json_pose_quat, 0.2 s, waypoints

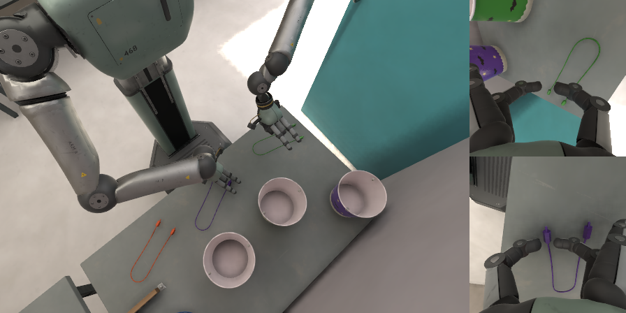R 370 -44 11, 6 2 -100, 90 43 6, 17, tips 0 -19 129, 23 101 131, 0 16 130, -23 101 131. L 423 227 127, 51 -2 -86, -86 -2 -51, 17, tips 0 19 129, 23 -102 129, 0 -17 130, -23 -102 129. Base. Camera 642 -155 1029, -27 22 -94, 65 76 -1
{"right": {"position": [0.370, -0.044, 0.011], "rotation": [0.019, 0.532, 0.846, 0.026], "gripper": 0.017, "thumb": [0.000, -0.019, 0.129], "index": [0.023, 0.101, 0.131], "middle": [0.000, 0.016, 0.130], "ring": [-0.023, 0.101, 0.131]}, "left": {"position": [0.423, 0.227, 0.127], "rotation": [0.179, -0.686, 0.678, -0.193], "gripper": 0.017, "thumb": [0.000, 0.019, 0.129], "index": [0.023, -0.102, 0.129], "middle": [0.000, -0.017, 0.130], "ring": [-0.023, -0.102, 0.129]}, "base": [0.000, 0.000, 0.000]}

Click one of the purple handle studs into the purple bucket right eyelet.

{"right": {"position": [0.370, -0.044, 0.007], "gripper": 0.018, "thumb": [0.000, -0.020, 0.128], "index": [0.023, 0.103, 0.129], "ring": [-0.023, 0.103, 0.129]}, "left": {"thumb": [0.000, 0.018, 0.129], "index": [0.023, -0.103, 0.129], "middle": [0.000, -0.017, 0.131], "ring": [-0.023, -0.103, 0.129]}}
